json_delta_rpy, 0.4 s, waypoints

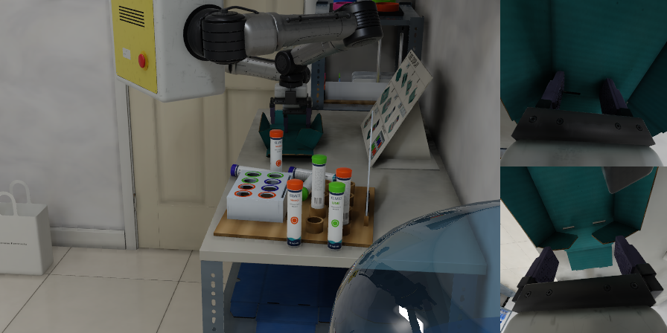R 415 41 960, 0 0 -100, 81 -58 0, 94. L 534 172 877, -7 -10 -99, -81 58 0, 59. Base. Camera -743 -1607 1528, 49 80 -34, 85 -53 0

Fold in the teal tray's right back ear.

{"right": {"position": {"x": -0.2, "y": -2.5, "z": -3.5}, "rotation": {"roll": 0.0, "pitch": 0.1, "yaw": 0.0}}, "left": {"position": {"x": -2.7, "y": 1.0, "z": -14.1}, "rotation": {"roll": -0.4, "pitch": 0.5, "yaw": -0.1}, "grip": 0.64}}
